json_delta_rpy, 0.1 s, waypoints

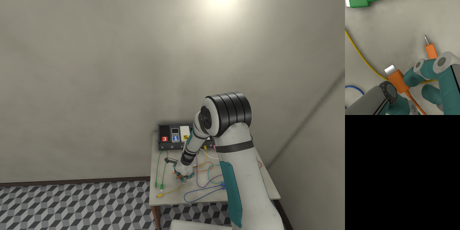R 447 200 37, -11 16 -98, 54 -82 -19, 45, tips 0 28 99, 14 -3 133, 19 26 135, -19 26 136, -15 -4 133. Base. Camera 25 198 922, 72 8 -69, 11 -99 0

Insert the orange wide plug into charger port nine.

{"arm": {"position": {"x": 0.1, "y": -0.3, "z": 0.5}, "rotation": {"roll": 0.7, "pitch": -0.1, "yaw": -0.4}, "grip": 0.24, "thumb": {"thumb_x": 0.0, "thumb_y": -0.2, "thumb_z": -0.6}, "index": {"index_x": -7.1, "index_y": 0.1, "index_z": -4.6}, "middle": {"middle_x": -2.9, "middle_y": -3.7, "middle_z": -1.0}, "ring": {"ring_x": 2.8, "ring_y": -4.4, "ring_z": -1.7}, "little": {"little_x": 5.3, "little_y": 0.2, "little_z": -3.6}}, "base": {"forward": 0.2, "left": -0.1, "turn_left": 0.0}}
